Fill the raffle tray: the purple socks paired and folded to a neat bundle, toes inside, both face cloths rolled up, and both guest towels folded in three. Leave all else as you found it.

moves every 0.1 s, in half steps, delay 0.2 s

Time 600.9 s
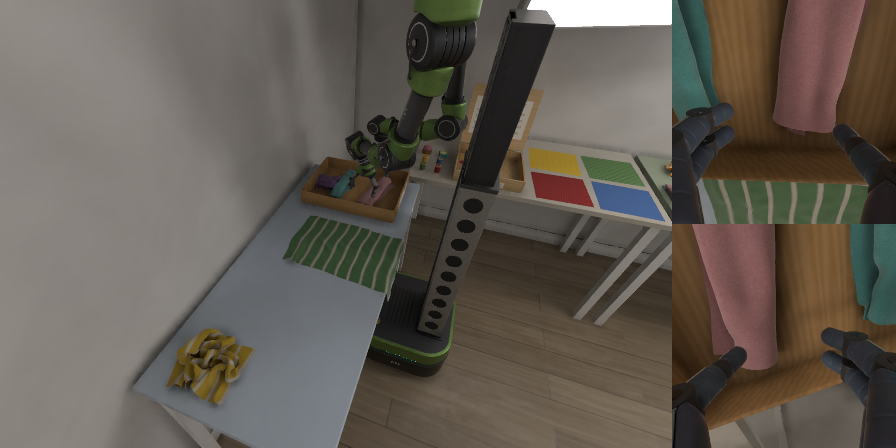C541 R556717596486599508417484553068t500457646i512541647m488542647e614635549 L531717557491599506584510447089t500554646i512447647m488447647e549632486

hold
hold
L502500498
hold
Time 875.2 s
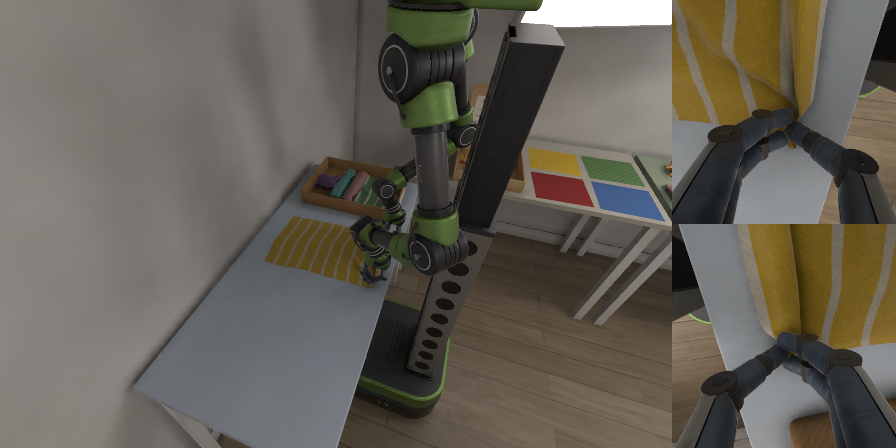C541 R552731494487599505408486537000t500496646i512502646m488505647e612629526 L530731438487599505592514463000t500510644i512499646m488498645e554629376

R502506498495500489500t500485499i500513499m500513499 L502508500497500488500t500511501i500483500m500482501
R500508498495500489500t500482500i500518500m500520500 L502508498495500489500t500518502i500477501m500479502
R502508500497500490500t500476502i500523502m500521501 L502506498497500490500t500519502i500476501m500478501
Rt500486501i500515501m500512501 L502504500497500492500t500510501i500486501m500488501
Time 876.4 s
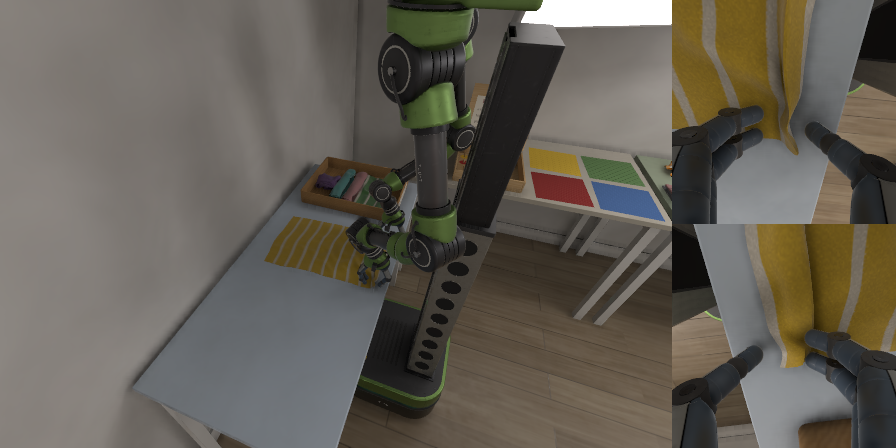C541 R554733493495600502407495537038t500472645i512527646m488527646e609631523 L532733437495600502593505463037t500528645i512473647m488474647e554630380

R508500497 L508500497
R508500497 L508500497
R508500497 L508500497
R508500497 L508500497
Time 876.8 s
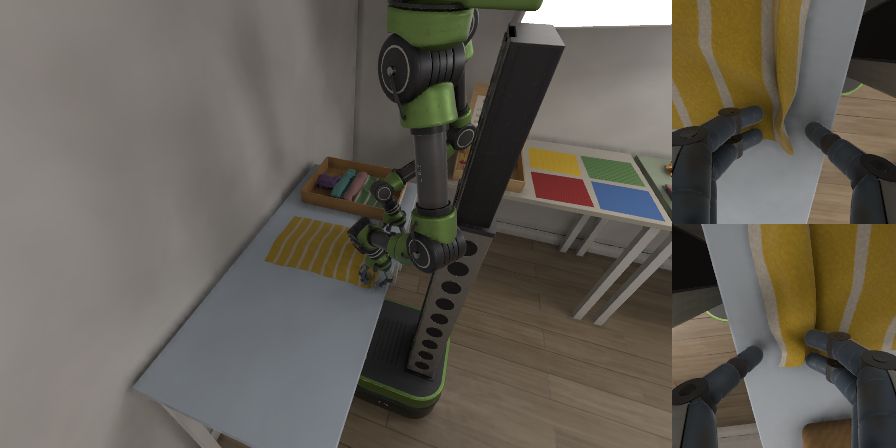C541 R556733493495600502407495537038t500472645i512527646m488527646e610630524 L533733436495600502593505463037t500528645i512473647m488474647e554630378

R510500497 L507500495
R508500497 L507500495
R506500497 L506500497
hold
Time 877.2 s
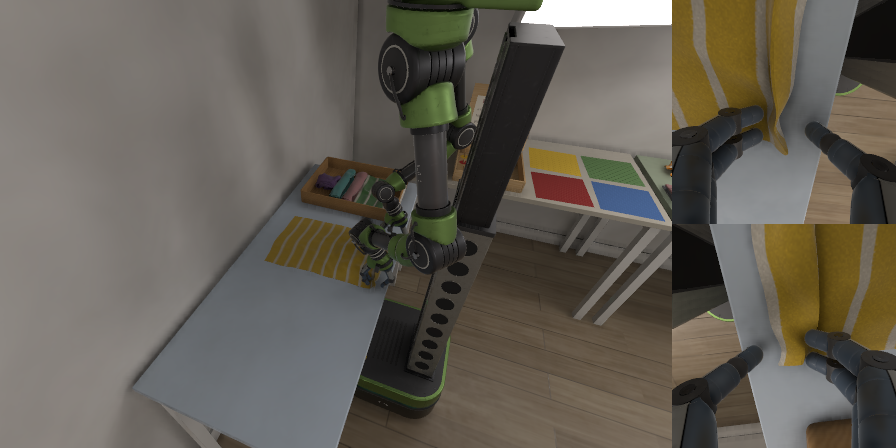C541 R557733492495600502407495537038t500472645i512527646m488527646e610630525 L534733436495600502593505463037t500528645i512473647m488474647e554629377

hold
hold
R502490500 L502490500
R502480500 L502480500
R502466500 L504466500
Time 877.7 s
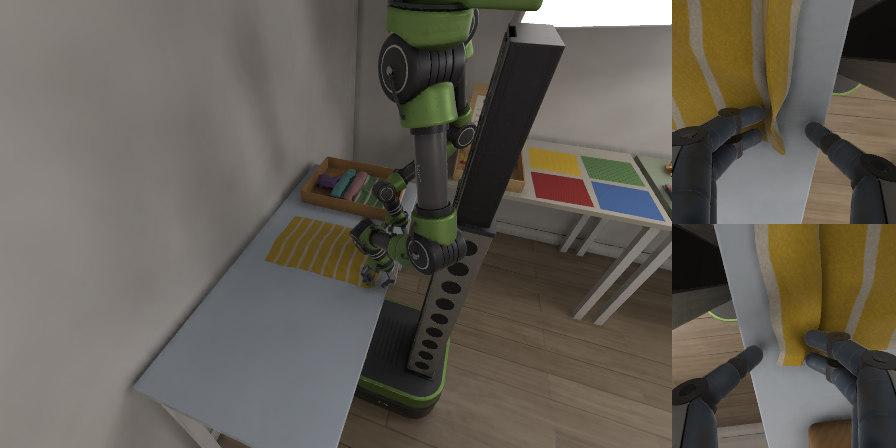C541 R557733492495600502407495537038t500472645i512527646m488527646e610630526 L535733436495600502593505463037t500528645i512473647m488474647e553629377

R498454500 L500454500
R483442508 L481442506
R460436519500500498500 L457434515500500498500
R431442530498500496500 L431442526
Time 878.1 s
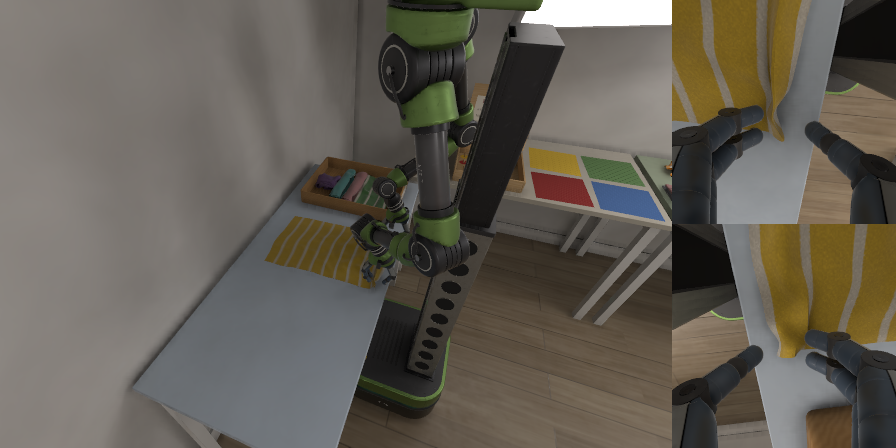C541 R557726492495600502407495537038t500472645i512527646m488527646e613629526 L534726436495600502593505463037t500528645i512473647m488474647e555628374

R408454541 L407454535498500498500
R395472546 L394474540
R387488549 L386488543498500500500
R381496552502502504500 L382496544502500504500
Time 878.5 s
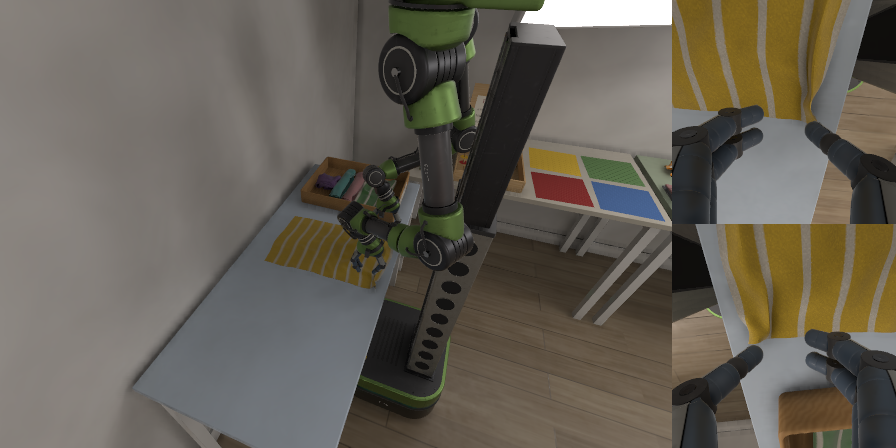C541 R543717498497600500407497537038t500472645i512527646m488527646e608631516 L521717441497600502593504463037t500528645i512473647m488474647e558631385

R379500554503502510500 L380498546505498507500
R377500554503502512500 L380498546505498509500
R381500554503502510500 L382498546503498510500
R385498551503502508500 L388498543503498508500
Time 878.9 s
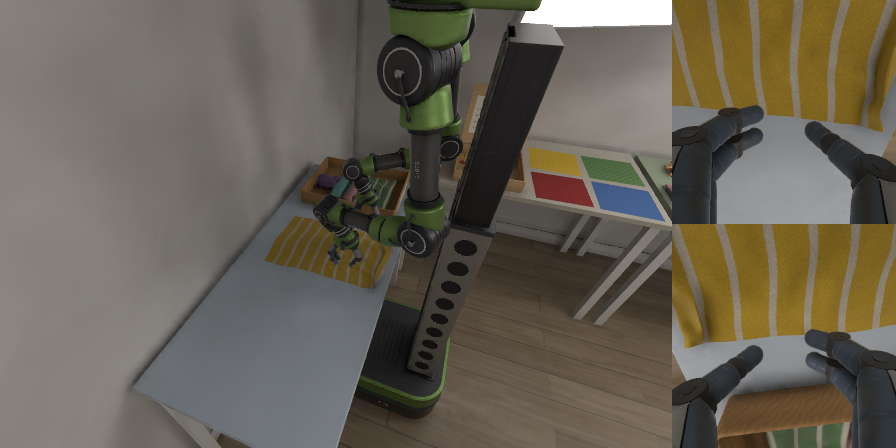C541 R523717507493600501408493538038t500472645i512527646m488527646e593635512 L500717449494600504593507464037t500528645i512473647m488474647e549635399

R393500548 L396500540
R402504541502500500500 L406504537
R414510538502500496500 L415510534498500498500
R421522533499498488500 L423522531493502491500
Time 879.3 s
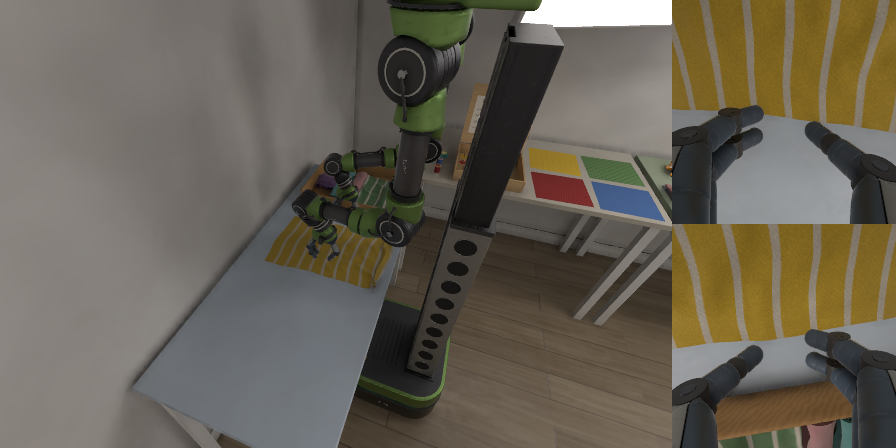C541 R504718516490600502408491538038t500472645i512527646m488527646e575636512 L482717456491599505593510465037t500528645i512473647m488474647e537637410

R431532530496496482500 L432532526490504483500
R444532522496496484500 L446532520490504485500
R462526516 L461526514
R479516508 L481516508
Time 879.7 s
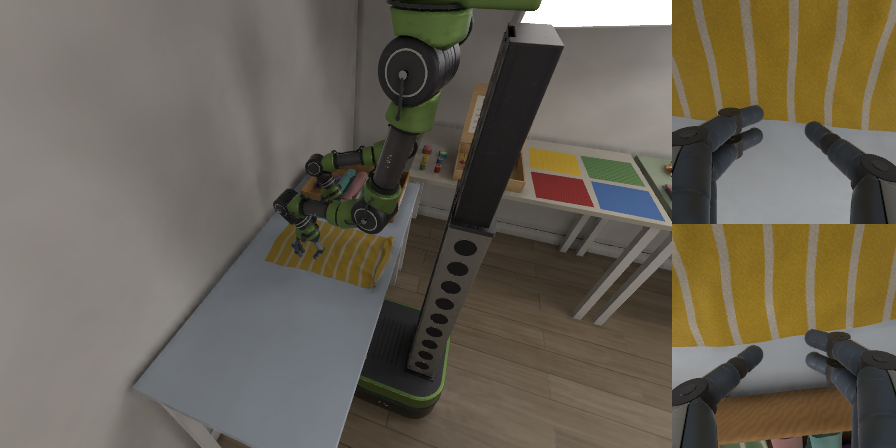C541 R491723521499600500407499537038t500472645i512527646m488527646e554633516 L470722461499600501593501463037t500528645i512473647m488474647e520634421

R494506503 L494506503
hold
hold
hold
